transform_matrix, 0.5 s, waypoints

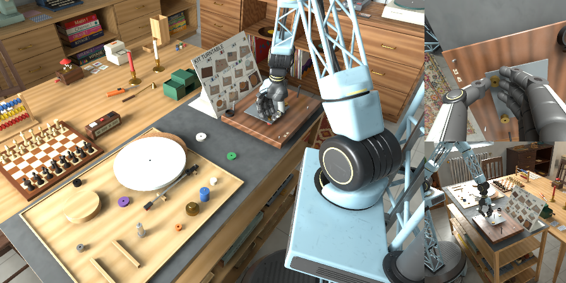R 327 -487 917, 1 -4 -100, 81 -59 3, 16, tips 0 -21 177, 30 16 178, 0 18 180, -30 17 179. Base. Camera 223 590 1709, 25 -70 -67, -95 -32 -1
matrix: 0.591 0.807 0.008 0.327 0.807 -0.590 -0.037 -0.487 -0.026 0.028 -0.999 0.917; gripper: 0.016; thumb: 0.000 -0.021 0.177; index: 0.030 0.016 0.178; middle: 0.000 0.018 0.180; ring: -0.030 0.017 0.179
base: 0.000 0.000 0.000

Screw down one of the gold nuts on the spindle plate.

matrix: 0.987 -0.159 0.011 0.326 -0.158 -0.987 -0.027 -0.486 0.015 0.025 -1.000 0.913; gripper: 0.001; thumb: 0.000 -0.012 0.172; middle: 0.000 0.012 0.175; ring: -0.030 0.017 0.178
